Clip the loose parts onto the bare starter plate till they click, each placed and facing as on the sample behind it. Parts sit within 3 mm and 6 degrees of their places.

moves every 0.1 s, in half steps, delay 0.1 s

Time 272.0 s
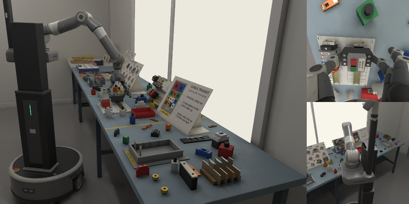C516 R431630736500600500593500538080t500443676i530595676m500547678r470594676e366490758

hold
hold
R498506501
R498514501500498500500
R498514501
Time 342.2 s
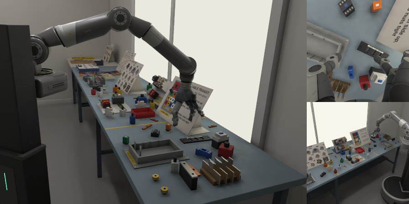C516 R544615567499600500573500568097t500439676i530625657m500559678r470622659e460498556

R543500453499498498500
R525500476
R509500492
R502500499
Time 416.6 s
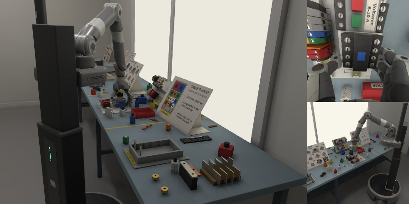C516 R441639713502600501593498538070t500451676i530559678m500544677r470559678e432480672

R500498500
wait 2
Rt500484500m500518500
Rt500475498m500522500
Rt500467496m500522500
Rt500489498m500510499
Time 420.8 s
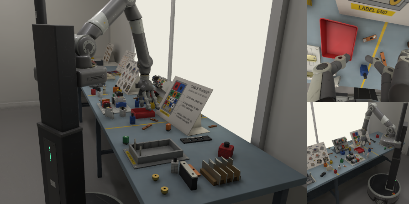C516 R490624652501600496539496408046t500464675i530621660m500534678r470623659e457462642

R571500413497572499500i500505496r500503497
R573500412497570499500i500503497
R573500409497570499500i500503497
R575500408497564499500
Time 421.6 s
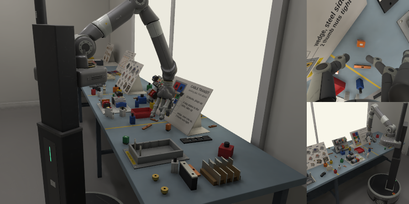C516 R521625613496600494449493414047t500463675i530624657m500534678r470622659e476470628

R515526480500510500500e524522486
R504518495e512514499
R501506502499500498500e502504503
hold
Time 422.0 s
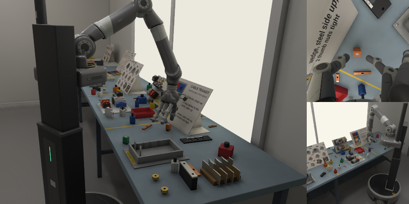C516 R523629611496600494445493417048t500463675i530624657m500534678r470622659e479474626

hold
hold
R500518500
R501536497
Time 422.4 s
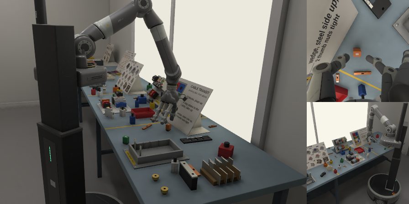C516 R523630611496600494445493417048t500463675i530624657m500534678r470622659e480475626

R501542497
R502536499
R500520500501498497500
R500506500
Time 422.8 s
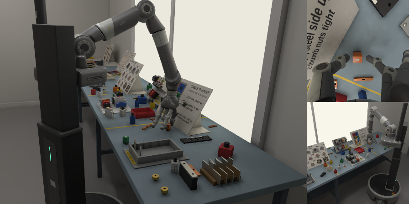C516 R523638610496600494446493416048t500463675i530624657m500534678r470622659e484480626

R500500500500500500500
R500500500
hold
hold
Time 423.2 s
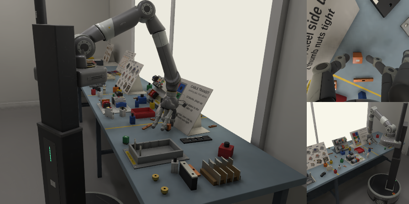C516 R523638610496600494446493416048t500463675i530624657m500534678r470622659e484480626

Rt500503500m500496500r500503497
Rt500511500m500489500
Rm500489500
Rt500511500m500489500r500503497
Rt500503499i500499501m500494498
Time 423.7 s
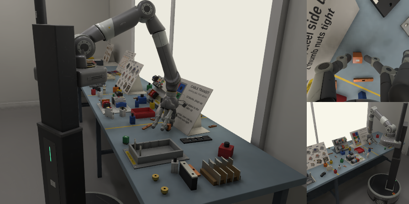C516 R523638610496600494446493416027t500473675i530624657m500523678r470621660e484480626

Rt500514495i500495504m500478491r500500499
Rt500526488i500493506m500460479r500497502
Rt500535482i500492506m500451470r500495504
Rt500534483i500492506m500453471r500495504
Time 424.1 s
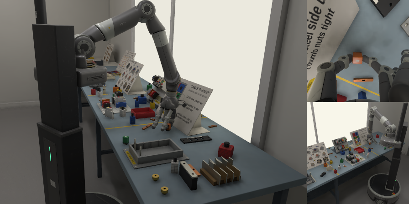C516 R523638610496600494446493416021t500475675i530619661m500520676r470615665e484480626

Rt500534483i500492506m500453471r500496503
Ri500492505r500497502
Ri500492505r500497502
Ri500492505m500452471
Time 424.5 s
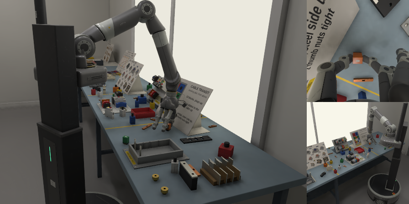C516 R523638610496600494446493416021t500476674i530609668m500520676r470609669e484480626

R500496500i500492505r500498501
R500480500i500492505
R497460502i500492504r500498501
R487436513500492500500i500495502r500496502
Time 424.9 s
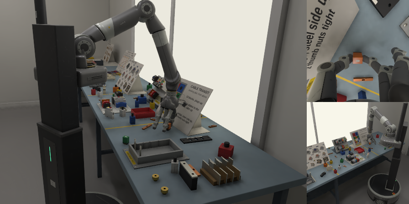C516 R523635610496600494446493416021t500476674i530600674m500520676r470607671e481477626

R476424529500480500500
R455442558500466500500i500498501r500496502
R436468580500456500500r500495502e446458527
R427488591500448500500e451470531
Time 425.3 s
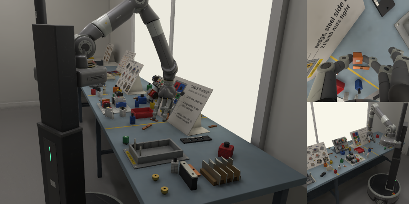C516 R516622620498600494463494407021t500476674i530596676m500520676r470602673e469464630

R425498592498440501500r500495502e454480536
R425502592499436503500r500495502e457486539
R428500593501432502500e455488538
R428500590501430502500e456490535
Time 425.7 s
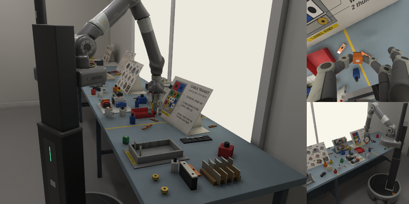C516 R499621640501600493510493401021t500476674i530595677m500520676r470596676e459461639

R427500588501428502500e457492532
R429500587503428501500e458494531
R430500586501428502500e459496533
R430500586501428502500e460498530
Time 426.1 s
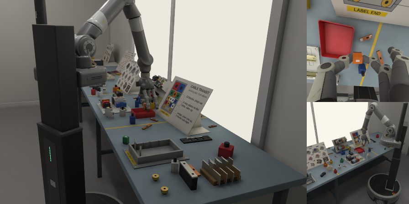C516 R483621660504600495561494421021t500476674i530595677m500520676r470595676e449460646

R430500586501430502500e461500529
R429500587500430500500e461502529
R426500590501430502500
R427500591501432502500
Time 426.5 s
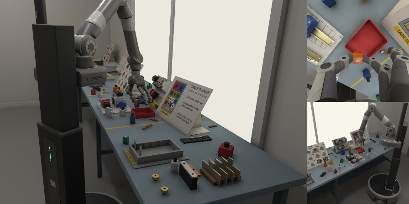C516 R467621680505600498594494466021t500476674i530595677m500520676r470595676e440460653

R428500590503436501500
R427498591503442501500
R427500591500446500500
R434504584500456500500
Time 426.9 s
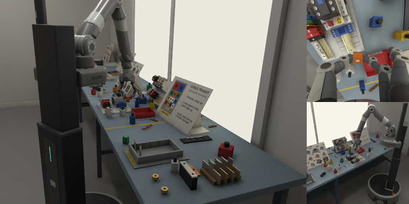C516 R451621700505600501599495514021t500476674i530595677m500520676r470595676e432463660

R444508570501468502500
R466520543501480502500
R487528516
R499520503
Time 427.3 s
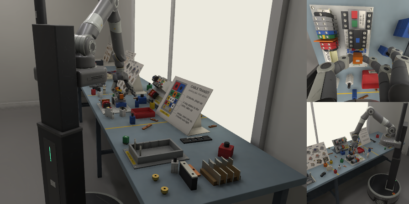C516 R440625713505600501593495535021t500476674i530595677m500520676r470595676e428469666

hold
hold
R500498500500498500500
R500500500
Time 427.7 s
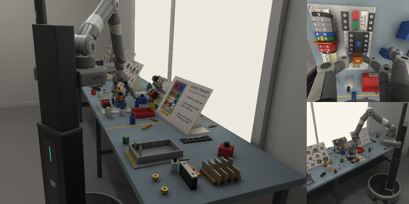C516 R441626713504600502594495535021t500476674i530595677m500520676r470595676e429470666

hold
hold
hold
R502508499
R502516499
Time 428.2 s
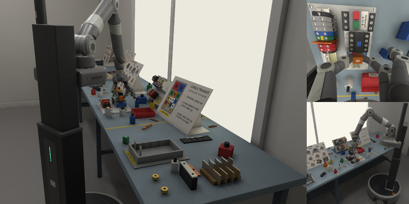C516 R441626713504600502593495536021t500476674i530595677m500520676r470595676e429470666

R500516500
R500512500
R499512498
R500518500
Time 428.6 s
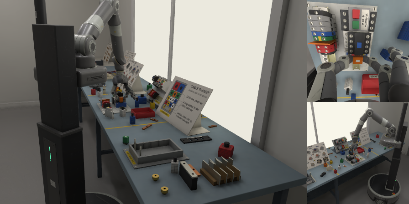C516 R441629713504600502593495536020t500476674i530595677m500520676r470595676e429472668

R502524499
R501528497
R500526500
R502530499
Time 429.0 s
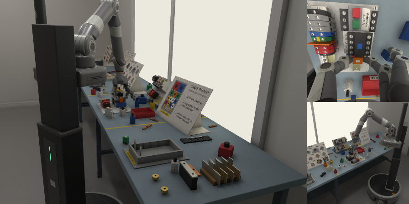C516 R440630713505600502593495536020t500477674i530595677m500520676r470595676e429473669

hold
hold
R502518499
R502508499
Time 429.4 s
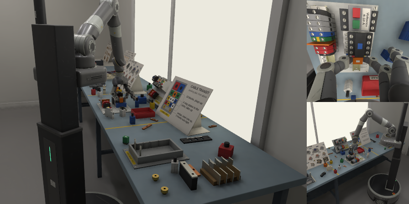C516 R440630713505600502593495536020t500477673i530595677m500520676r470595676e429473668

R502500499
R502494499
R500494500
hold
